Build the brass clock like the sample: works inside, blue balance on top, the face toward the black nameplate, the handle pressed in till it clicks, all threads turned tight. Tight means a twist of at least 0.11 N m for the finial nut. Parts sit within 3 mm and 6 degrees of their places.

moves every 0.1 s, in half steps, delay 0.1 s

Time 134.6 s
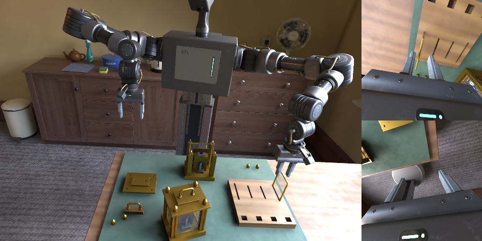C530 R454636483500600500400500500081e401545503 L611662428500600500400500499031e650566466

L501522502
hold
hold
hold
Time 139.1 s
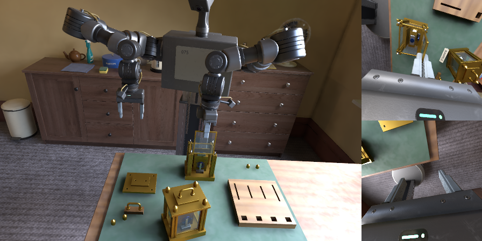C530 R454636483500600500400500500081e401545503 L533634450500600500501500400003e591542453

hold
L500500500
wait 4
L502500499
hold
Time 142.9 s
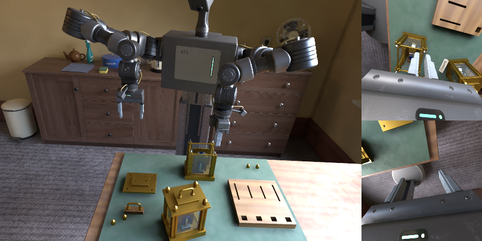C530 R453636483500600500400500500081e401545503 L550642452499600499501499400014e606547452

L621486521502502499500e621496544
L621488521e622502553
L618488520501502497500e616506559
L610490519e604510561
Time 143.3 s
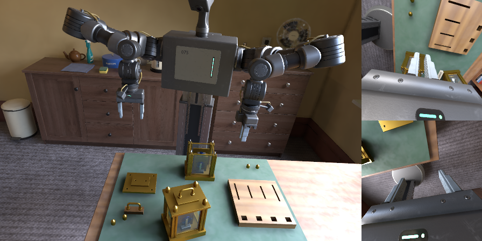C530 R454636483500600500400500500081e401545503 L580638457499600500499500400014e640546465

L585492515502502499500e578512554
L557496511
L527498505
L506498500499500498500
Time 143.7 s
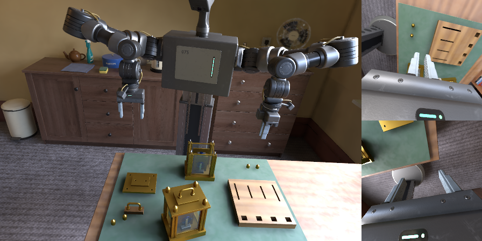C530 R454636483500600500400500500081e401545503 L596637460499600500498500400014e652548473

hold
hold
B500500501
B500500508
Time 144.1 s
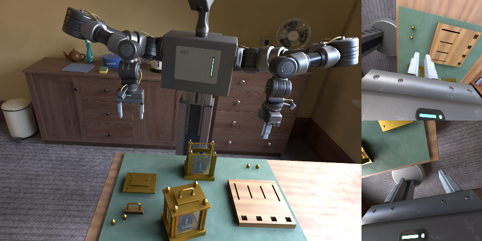C530 R453636483500600500400500500081e401545503 L597636460500600500498500400014e653548474

B500500523
R502500499 B500500539
L504502500 B500500552
L505502502 B500500561
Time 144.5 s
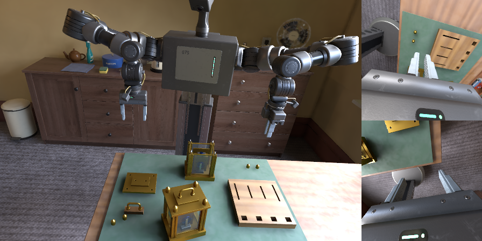C530 R459637478500600500400500493081e405545495 L603636464500600500504500400014e658548482

L503500503 B500500567
R502500499 B500500569
R500500500 B500500565
B500500557
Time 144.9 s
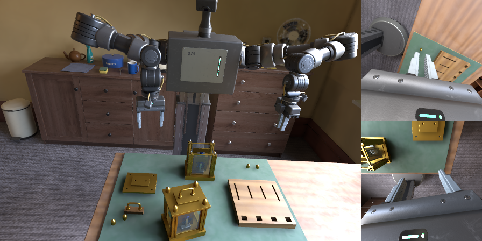C530 R482636464500600500404500471081e428545466 L626637483500600500527500404014e677548516

B500500545
B500500533
R496500501 B500500517
L497498497
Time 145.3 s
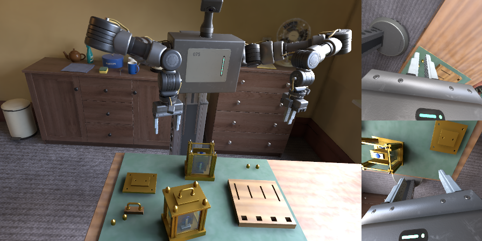C530 R495636459500600500408500460081e438545457 L635637495500600500538500407014e681548530

R496500500
L497500499
hold
hold
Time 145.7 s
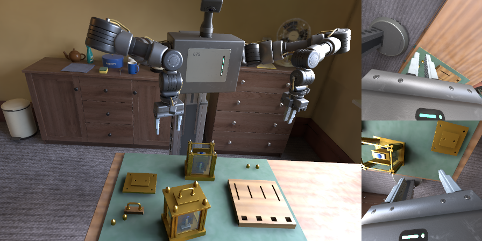C530 R495636459500600500409500459081e439545456 L635636496500600500539500408014e681548531

hold
hold
R497502499
R490514491500504500500
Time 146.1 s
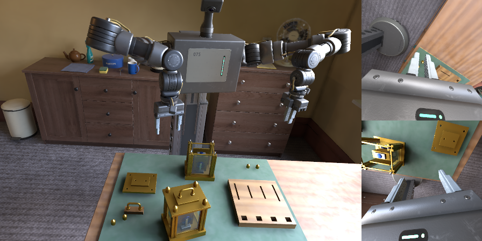C530 R495636459500600500409500459081e439545456 L635637496500600500538500408014e681548531

R480530480500510500514
R466550466500516500500
R456564457500520500500
R449574449500524500500
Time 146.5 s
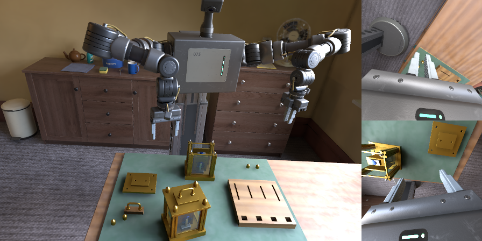C530 R490645453500600500405500468095e433554455 L636637496500600500539500408014e681548531

R448578447500524500500
R446578448498524501500e472550504
R449578449498524501500
R455576453497522499500
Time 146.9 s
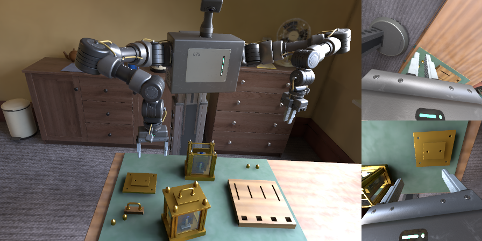C530 R479660443500600501401500483095e427563456 L635636496500600500539500408014e681548531

R459572460497520499500
R472558472500514500500
R487540488500508500500
R499520496
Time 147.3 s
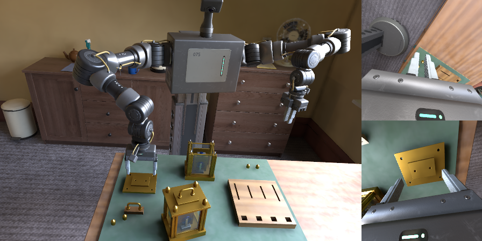C530 R471676434500600501400500498095e424575456 L635636496500600500539500408014e681548531

R500506500
hold
hold
R500514500
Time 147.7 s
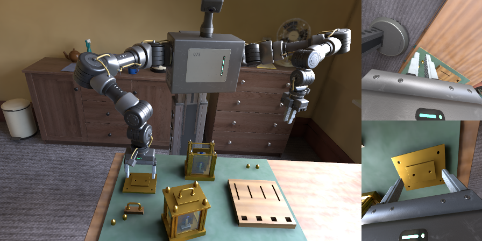C530 R470678434500600500400500499095e424575456 L635637496500600500539500408014e681548531

R500528500
R500532500
R500528500498500501460
R500516500498500501460
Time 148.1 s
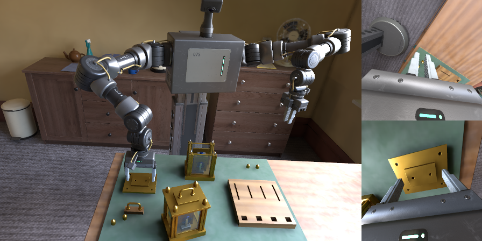C530 R470683434500600500400500499095e425579456 L635637496500600500539500408014e681548531

R498504501500500500460
R498498501500500500460
R500500500500500500460
R500500500500500500490
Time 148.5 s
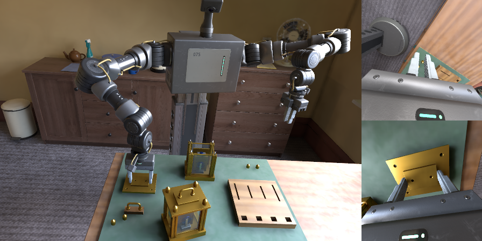C530 R470685434500600500400500499072e425580455 L635636496500600500539500408014e681548531

R500500500500500500490
R500500500500500500490
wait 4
R503472501
R505442502e495460504
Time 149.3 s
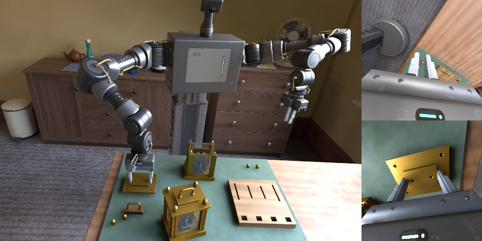C530 R470685434500600500400500499072e425580455 L635636496500600500539500408014e681548531

R517410504e498440505
R530388512e506430504
R551384522e516432498
R568396528e539436490
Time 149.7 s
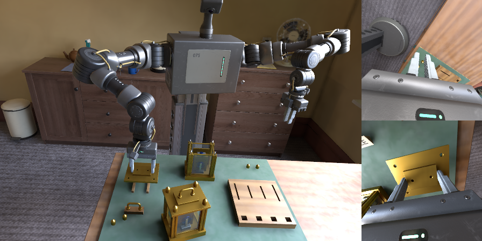C530 R474668436500600500400500499072e425569457 L635636496500600500539500408014e681549531

R585416534e559442482
R600430539e577450478
R610448544e591460475
R616462546e606468475
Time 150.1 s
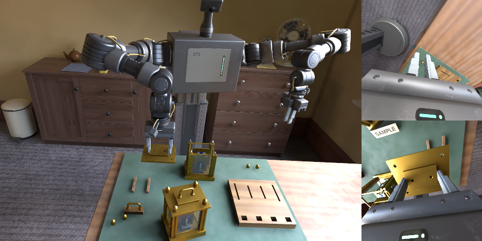C530 R494647444500600500400500499072e442554452 L635637496500600500539500408014e681548531

R619470549e614474479
R616476548e614480485
R614488547e616488491
R603502542e607500496
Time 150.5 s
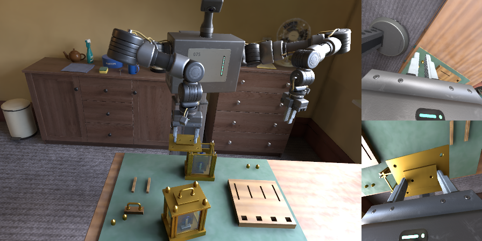C530 R517642453499600500400499499072e461550448 L635636496500600500539500408014e681548531

R569520530e576514497
R533530515e541524495
R510522505e516516496
hold
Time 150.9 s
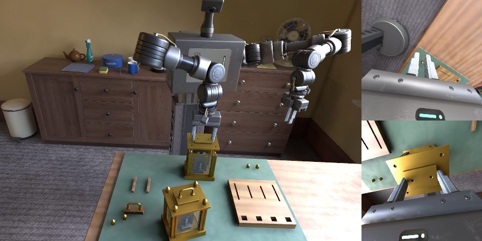C530 R533646459499600500400499499072e479553447 L636637496500600500539500408014e681548531

hold
hold
hold
hold
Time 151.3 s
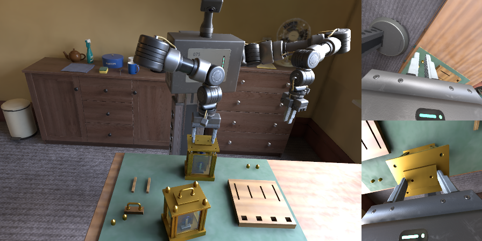C530 R533647460500600500400500499072e479554447 L635637496500600500538500408014e681548531

R500500500
R500504500
R501506502
R501508502
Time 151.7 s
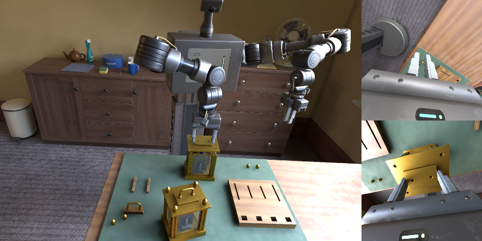C530 R533648459500600500400500499072e479554447 L635637496500600500539500408014e681548531

R499508503
R498508501
R500508500
R500508500
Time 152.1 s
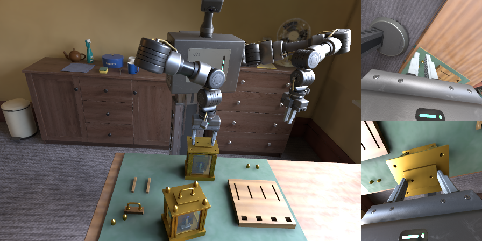C530 R533650460500600500400500499072e480556446 L635637496500600500539500408014e681548531

R501506502
R501506502
hold
hold
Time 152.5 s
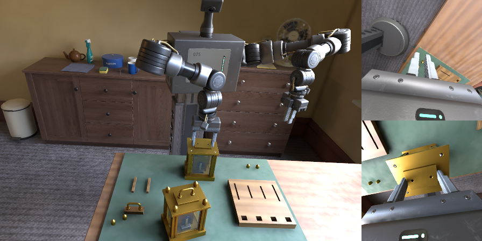C530 R533652459499600499400499499072e481557446 L635636496500600500539500408014e681548531

R497498499
hold
hold
hold
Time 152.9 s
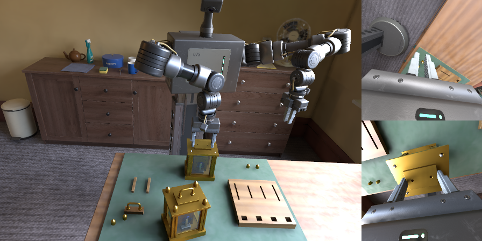C530 R533653459500600500400500499072e480558446 L635637496500600500538500408014e681548531

R501500502
R500504500
hold
hold
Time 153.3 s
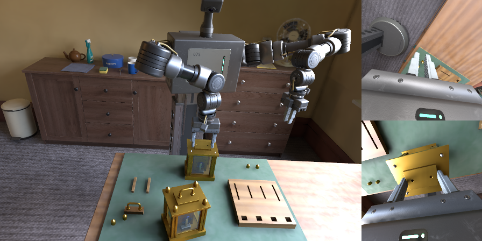C530 R533654459500600500400500499072e480559446 L635637496500600500539500408014e681548531

R501500502500500500511
hold
hold
hold
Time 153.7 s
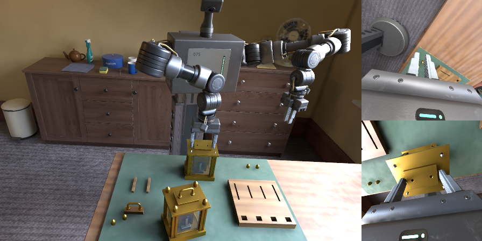C530 R534654460500600500400500499083e480559446 L635637496500600500539500408014e681548531

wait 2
R497476497
R490456491500500500489
R465456470
R437468445
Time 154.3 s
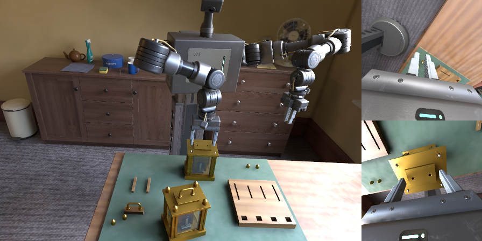C530 R533649459500600500400500499083e478555446 L636637496500600500538500408014e681548531

R420494428e412494503
R416518423e418510503
R415534421e424522503
R416538423
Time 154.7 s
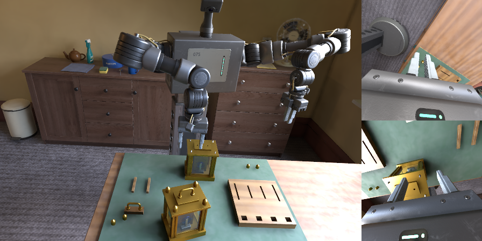C530 R514648442500600500400500499072e457555447 L635636496500600500538500408014e681548531

R417540426
R416540425
R416542425
R419540426
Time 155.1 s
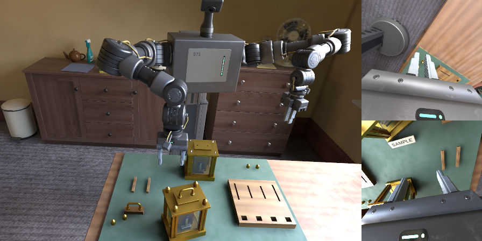C530 R498656428500600500400500499072e447561448 L635637496500600500539500408014e681548531

R419540426e478520504
R420540423
R424540428
R431544434e492546496
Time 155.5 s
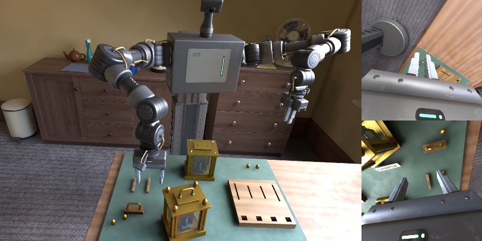C530 R478666409500600501400500499072e441568449 L635636496500600500539500408014e681548531

R453542455e500548496
R475538478
R493520492
R501504497
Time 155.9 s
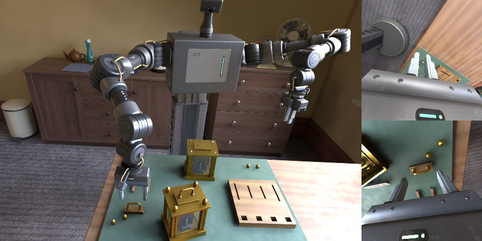C530 R468674401500600501400500499072e441575448 L635637496500600500539500408014e681548531

R503500501
hold
R500502500
R502512499
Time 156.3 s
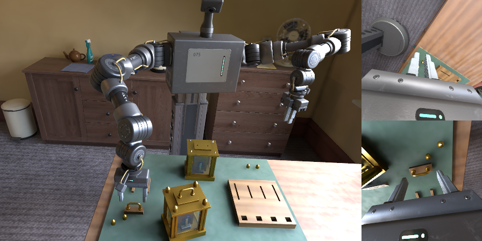C530 R469675401500600500400500499072e441576448 L635636496500600500538500408014e681548531

R503522501
R503532501
R502538499500502500500
R502534499
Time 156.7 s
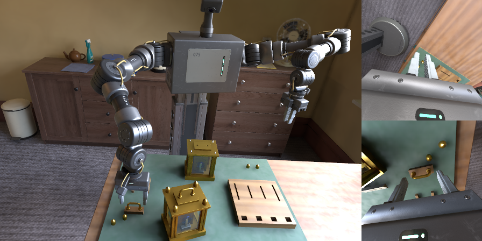C530 R469679401500600500400500499072e443579448 L635637496500600500539500408014e681548531

R503522501500500500460
R501512502500500500460
R500502500500500500460
R500500500500500500460
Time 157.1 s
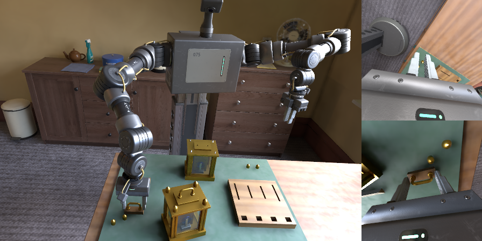C530 R469685401500600500400500500050e444583447 L635636496500600500539500408014e681548531

R500500500500500500490
R500500500500500500490
R500498500500500500490
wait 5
R501474502
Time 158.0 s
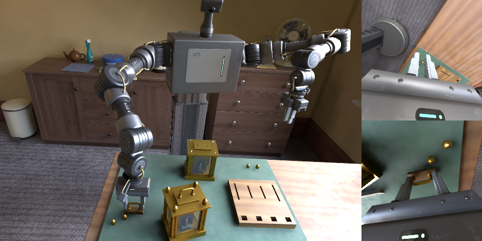C530 R469685401500600500400500500049e444583447 L635636496500600500539500408014e681548531

R507446506
R525422521
R543410540
R560414557e490438508
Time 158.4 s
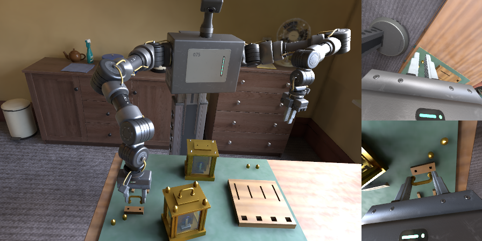C530 R473672404500600500400500500049e440573449 L635636496500600500539500408014e681548531

R572426567
R581438574
R584450577
R588456580
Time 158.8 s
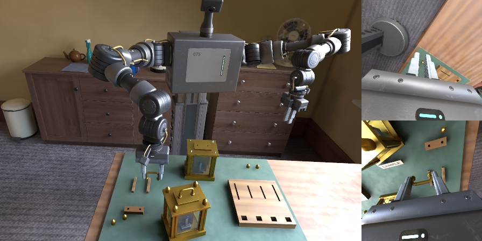C530 R489656419500600500400500500049e443563449 L635637496500600500539500408014e681548531

R589460584504500499500e554454495
R591462583e564448495
R589462584e569462496
R592462585
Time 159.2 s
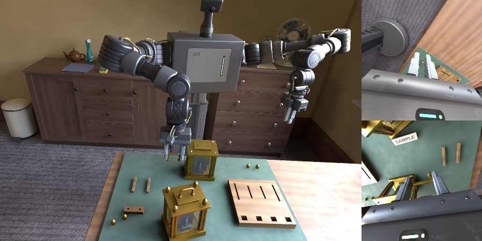C530 R508648436500600500400500500049e455554448 L635636496500600500538500408014e681548531

R588468582
R588478580503500501500
R582490576
R556512552502500499500
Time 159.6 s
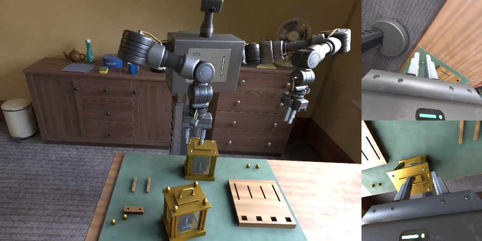C530 R525642452500600501400500500049e469551448 L635636496500600500538500408014e681548531

R527530526
R507524508
hold
R500500500
